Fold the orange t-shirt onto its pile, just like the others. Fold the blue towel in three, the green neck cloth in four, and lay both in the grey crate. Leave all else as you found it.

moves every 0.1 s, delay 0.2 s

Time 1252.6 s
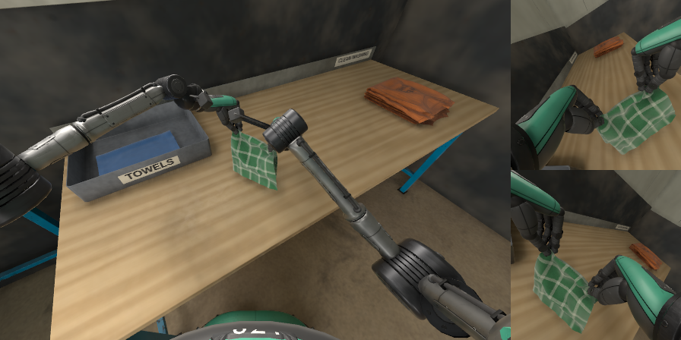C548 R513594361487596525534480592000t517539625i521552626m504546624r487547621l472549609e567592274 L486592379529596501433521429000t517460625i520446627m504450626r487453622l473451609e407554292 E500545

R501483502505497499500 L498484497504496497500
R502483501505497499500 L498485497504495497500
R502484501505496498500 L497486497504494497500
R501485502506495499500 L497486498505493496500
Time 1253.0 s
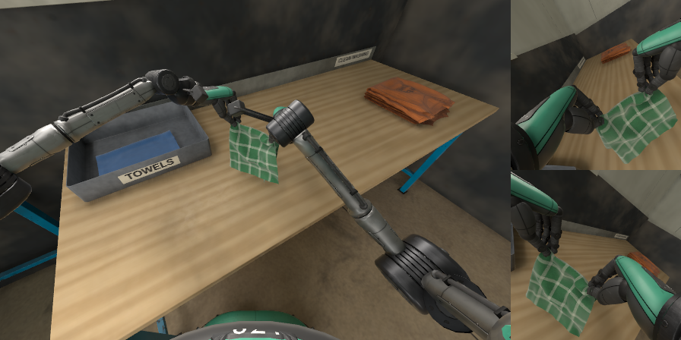C548 R514586362488594532529473592000t518539625i522552626m507547625r487547621l472549609e569591275 L485585378534594509439529427000t517460625i520446627m504451626r487453622l473451609e403552289 E500545

R501487503506494499500 L497487498505493497500
R502488503506494499500 L498488497505493497500e489494493
R502487504506494499500e511495501 L498489497505493497500
R502487505506494499500 L497489497505493497500
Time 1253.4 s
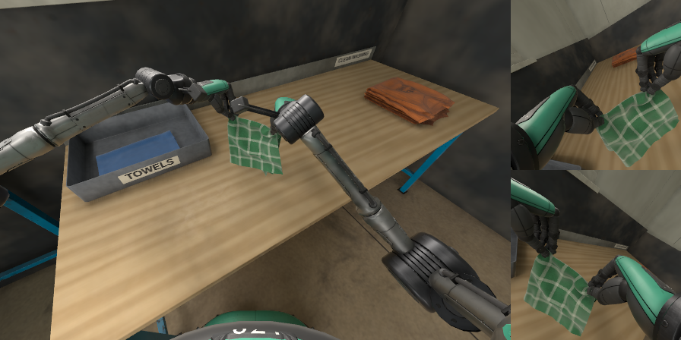C548 R514581363487592538522465591000t519539625i522552626m507547625r487547621l472549609e571590276 L484580377537591518447536423000t517460625i520446627m504451626r487453622l473451609e399552287 E500545

R501488506506494499500 L497490497505493497500
R501490506506495499500 L498491497505493497500
R501490506506495499500 L499492498504493497500
R501491505506494499500 L500492499504493497500
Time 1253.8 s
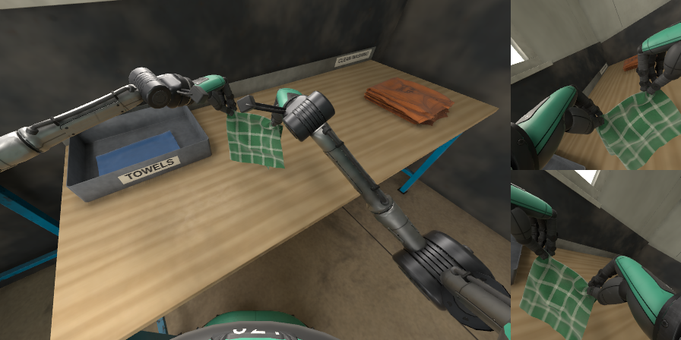C548 R515575366485588546512456589000t519539625i522552626m507547625r487547621l472549609e576588276 L483575377539587530459546421000t517460625i520446627m504451626r487453622l473451609e394551283 E500545

R502492505505494500500 L500493499505494498500
R502493505505495500500 L500493498505494498500
R501493506505495500500 L500494498505494499500
R501494506505495500500 L500495499505494499500
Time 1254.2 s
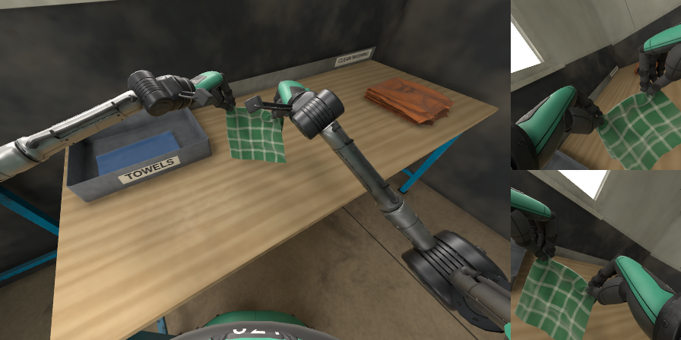C548 R515571369482584551505449586000t519539625i522552626m507547625r487547621l472549609e579587275 L483572376538583540468553421000t517460625i520446627m504451626r487453622l473451609e394555281 E500545

R501494506506495500500 L500495500504494499500
R501495505505495501500 L500495499504494499500
R502496505505496501500 L500495499504494499500e502507498
R501496505505496500500 L500496499504494498500e502507499
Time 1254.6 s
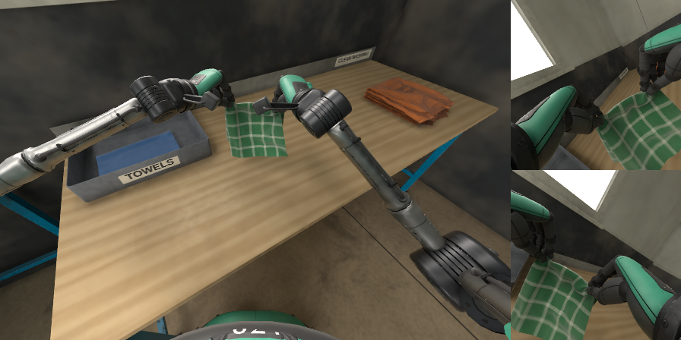C548 R515569371478580556499443582000t519539625i522552626m507547625r487547621l472549609e582586275 L483570376536580548475557422000t517460625i520446627m504451626r487453622l473451609e395558280 E500545

R501496506504496500500 L500497500504495499500
R501496506504496500500 L500498500504495499500
R501496505504496500500 L500496500504495499500
R501498504503497500500 L500498499503496499500
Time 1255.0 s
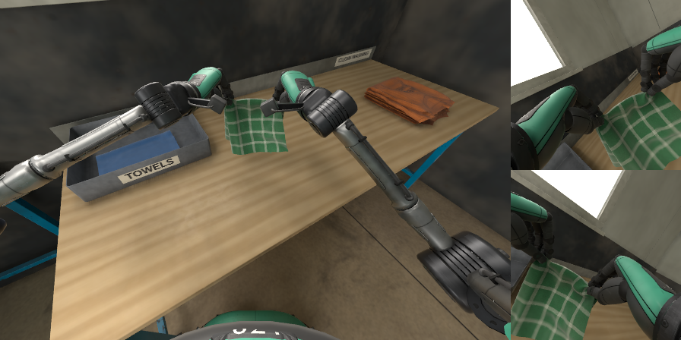C548 R516567374474576559494438578000t519539625i522552626m507547625r487547621l472549609e584586274 L482568377533576555483562424000t517460625i520446627m504451626r487453622l473451609e395561280 E500545

R501498504503497501500 L500498500503497499500
R501498504503497501500 L499498500503497499500
hold
L500500500500499500500
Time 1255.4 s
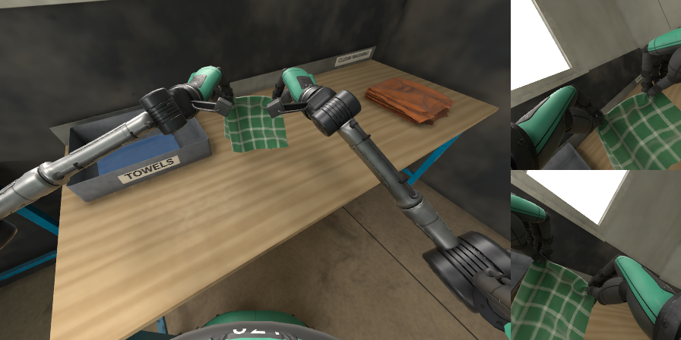C548 R516566376471573562491434574000t519539625i522552626m507547625r487547621l472549609e586585274 L482567377531573561488566426000t517460625i520446627m504451626r487453622l473451609e397564279 E500545

hold
hold
hold
hold
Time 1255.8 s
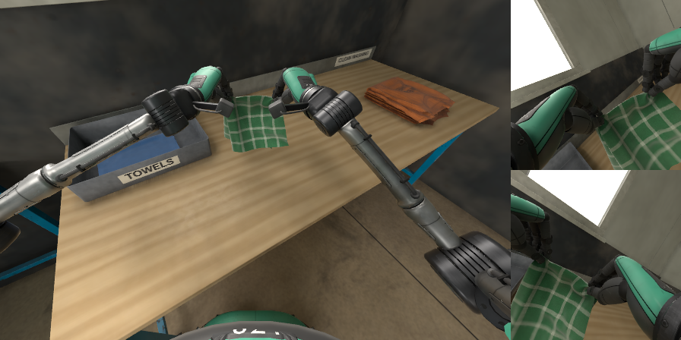C548 R516565376470573562490433574000t519539625i522552626m507547625r487547621l472549609e586585274 L482567377530573562489567426000t517460625i520446627m504451626r487453622l473451609e397565279 E500545

R500499500 L500499499
hold
Re501502503 L500499500e499502502
R500499500e501505505 L500499500e499504504
R500499500e501508507 Le499507505
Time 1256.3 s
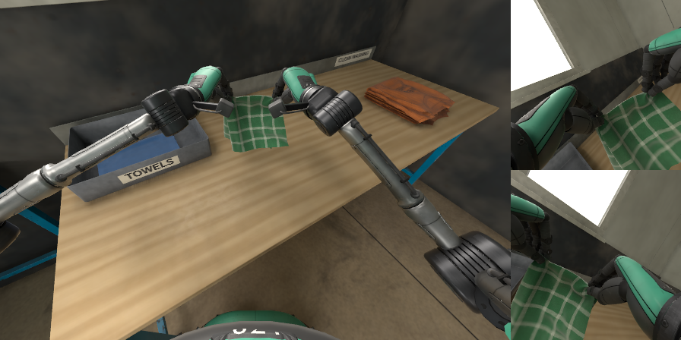C548 R516565376470573562490433574000t519539625i522552626m507547625r487547621l472549609e586584274 L482566377530573562489567426000t517460625i520446627m504451626r487453622l473451609e397565279 E500545

Re501509508 L500497500e499508505
Re500511510 Le498510506
Re500512511 Le498511507
Re500514512 Le498512508
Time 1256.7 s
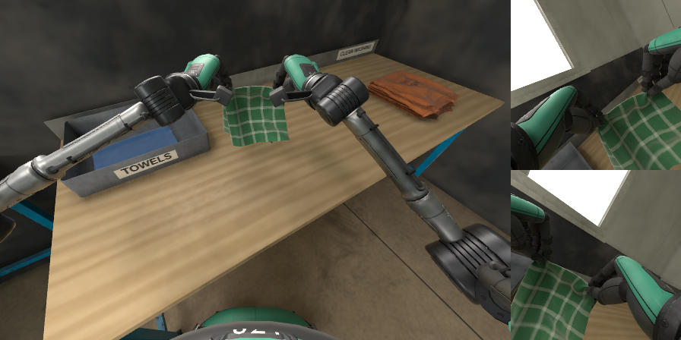C549 R516559374470573562490433574000t519539625i522552626m507547625r487547621l472549609e587582275 L482560375531573562489567426000t517460625i520446627m504451626r487453622l473451609e397562279 E500545

R500497500e499514514 Le498513509
Re499515515 Le499514510
Re499515515 Le499514510
Re498514515 L500498499e499514510
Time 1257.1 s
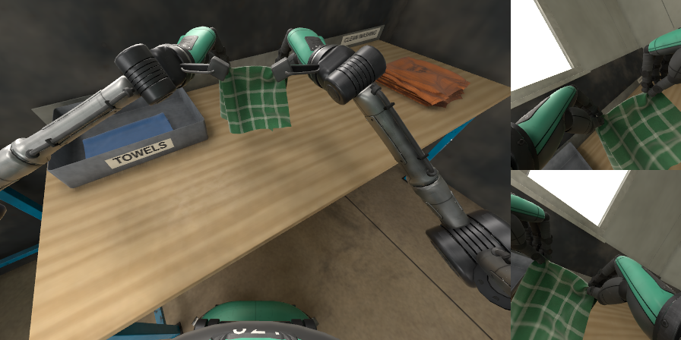C551 R516550371470573562490433574000t519539625i522552626m507547625r487547621l472549609e586578276 L482551372530573562489567426000t517460625i520446627m504451626r487453622l473451609e396558279 E500545

Re498514515 Le500514510
Re498513515 L500499499e500514511
Re498513516 Le500514511
Re497513515 Le500513511
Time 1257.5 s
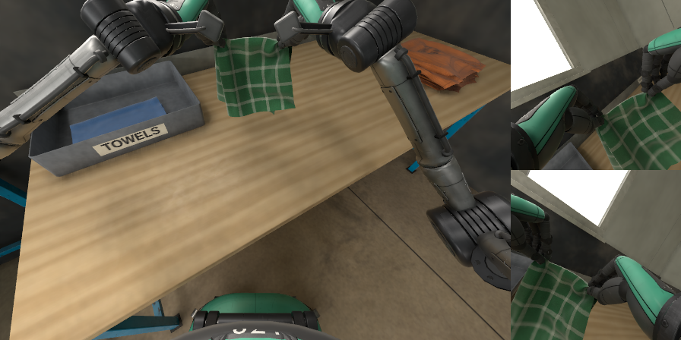C553 R516539367470573562490433574000t519539625i522552626m507547625r487547621l472549609e586574279 L482540367530573562490567426000t517460625i520446627m504451626r487453622l473451609e396554279 E500545

R500500500e497511513 L500500500e501512510
Re498509511 Le501510508
Re498507509 Le501508506
R501500500 L500500499
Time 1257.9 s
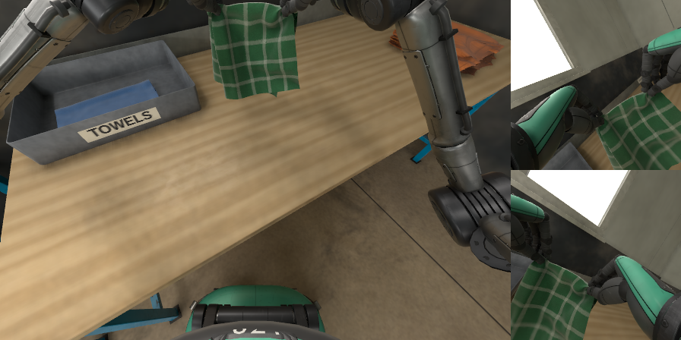C556 R516529362470573562490433574000t519539625i522552626m507547625r487547621l472549609e584570282 L482530363530573562490567426000t517460625i520446627m504451626r487453622l473451609e396550280 E500545

Re500503504 L500501500e500504503
hold
hold
hold
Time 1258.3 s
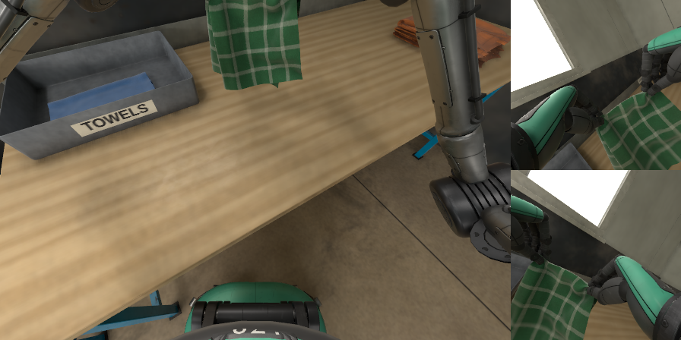C556 R516526361470573562490433574000t519539625i522552626m507547625r487547621l472549609e584568282 L482527362530573562489567426000t517460625i520446627m504451626r487453622l473451609e397548280 E500545

hold
hold
R500501500
hold
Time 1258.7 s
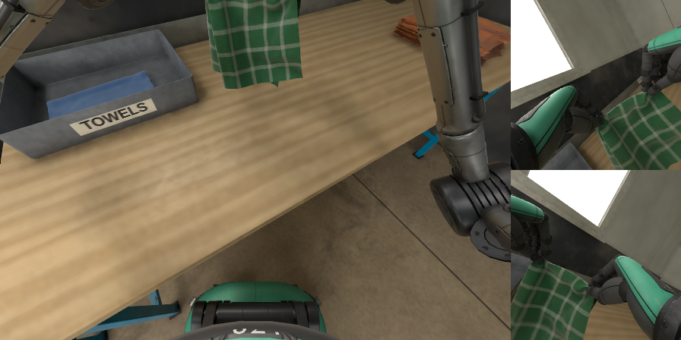C556 R516526361470573562490433574000t519539625i522552626m507547625r487547621l472549609e584568283 L482527361530573562489567426000t517460625i520446627m504451626r487453622l473451609e397549280 E500545

hold
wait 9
E500489
E500465
E500436
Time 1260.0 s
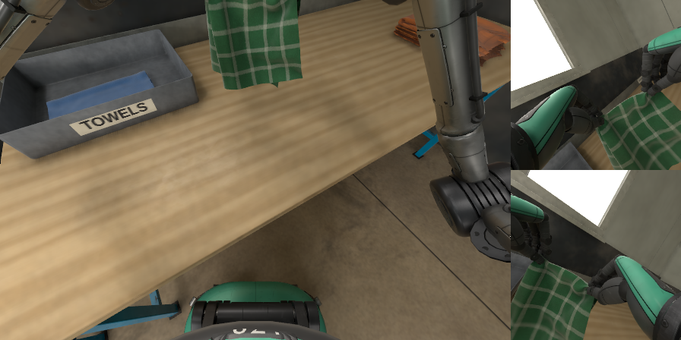C556 R516526361470573562490433574000t519539625i522552626m507547625r487547621l472549609e584569282 L482527361530573562489567426000t517460625i520446627m504451626r487453622l473451609e397549280 E500545

E500416
E500416
E500439
hold
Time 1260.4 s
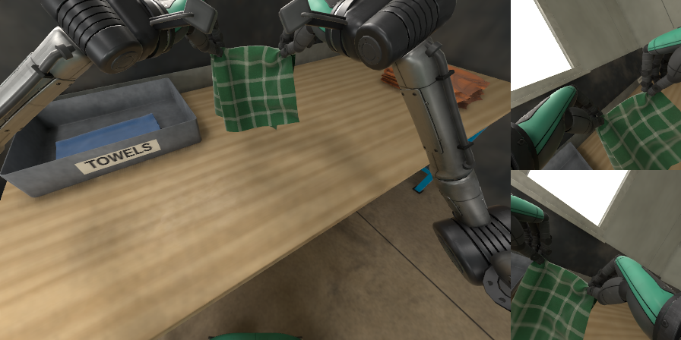C544 R516530358470573562490433574000t519539625i522552626m507547625r487547621l472549609e584572280 L482531359530573562489567426000t517460625i520446627m504451626r487453622l473451609e397552277 E500532

hold
hold
hold
hold
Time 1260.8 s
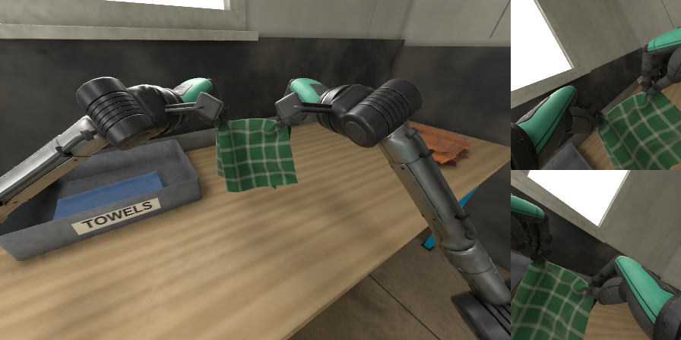C532 R516534356470573562490433574000t519539625i522552626m507547625r487547621l472549609e584576278 L482535357530573562489567426000t517460625i520446627m504451626r487453622l473451609e397557275 E500520

hold
R500502500499499501500
R500505500498498502500
R500507500498498503500
R500508501497497504500
R499508501496496504500
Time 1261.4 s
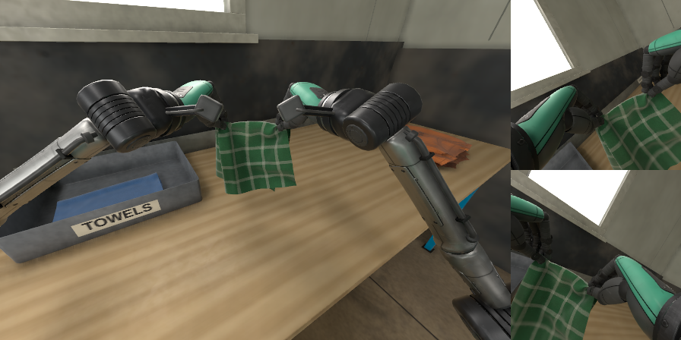C532 R516535356468573560490434575000t519539625i522552626m507547625r487547621l472549609e584578277 L482535357530573562489567426000t517460625i520446627m504451626r487453622l473451609e397557275 E500520

R499508501496496504500
R499509500496496505500
R498510500496496506500
R498511501496496505500
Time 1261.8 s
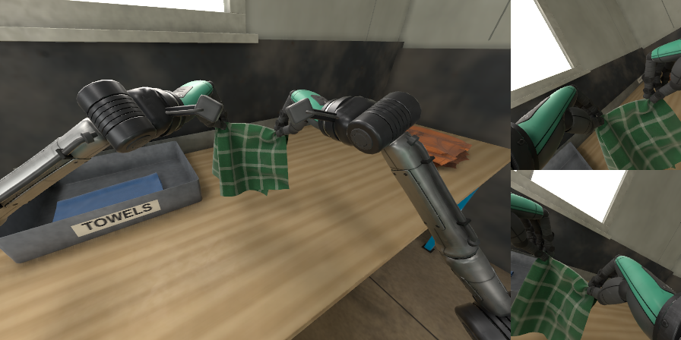C532 R515539357461574555490438577000t519539625i522552626m507547625r487547621l472549609e585579275 L482535357530573562489567426000t517460625i520446627m504451626r487453622l473451609e397557275 E500520

R497511501496495505500
R497510501495495506500
R497510501494496506500
R497510501495497506500
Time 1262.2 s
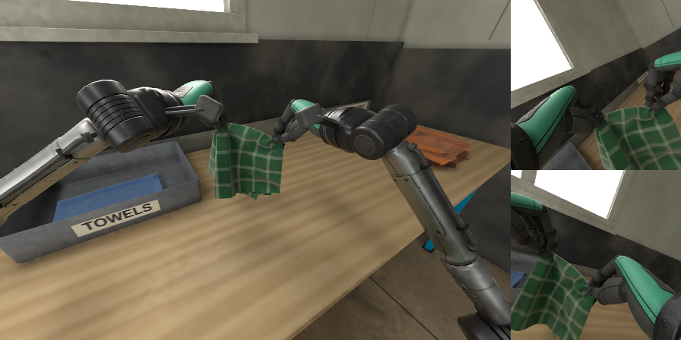C532 R514543357452574547490441580000t519539625i522552626m507547625r487547621l472549609e585582273 L482535357530573562489567426000t517460625i520446627m504451626r487453622l473451609e397557275 E500520

R496510500495498506500
R495510500495498506500
R495509501495497506500
R495509501495497505500
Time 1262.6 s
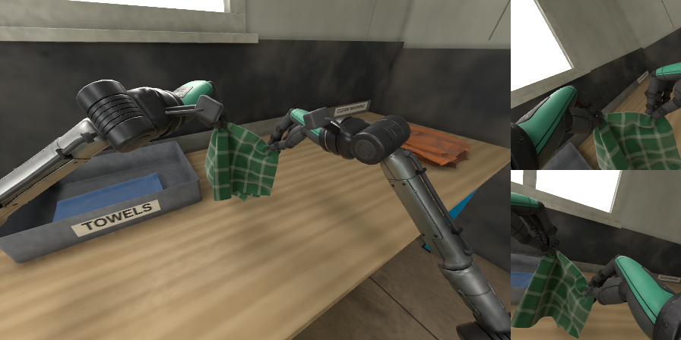C532 R512548357442572538491448585000t519539625i522552626m507547625r487547621l472549609e584585271 L482535357530573562489567426000t517460625i520446627m504451626r487453622l473451609e397557275 E500520

R495508500495497505500
R495508500496498505500
R496507500496498504500 L500499499
R496506500496498503500
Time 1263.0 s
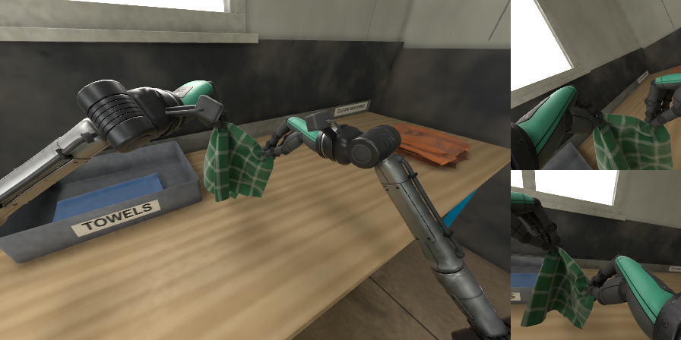C532 R509552357435569530491454588000t519539625i522552626m507547625r487547621l472549609e582587270 L482535357530573562489567426000t517460625i520446627m504451626r487453622l473451609e397557275 E500520

R497504500497499503500
R498502500
R499501500
hold
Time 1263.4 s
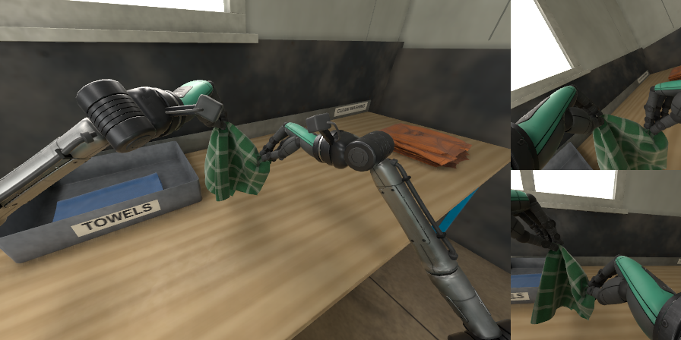C532 R508554357431568525491457590000t519539625i522553626m507547625r487547621l472549609e581587270 L482535357530573562489567426000t517460625i520446627m504451626r487453622l473451609e397557275 E500520

hold
Ri497476489
Rt501532484i497481492m497496497r499505501l499504501
Rt498504497i500504500m497513502r498519503l496518503
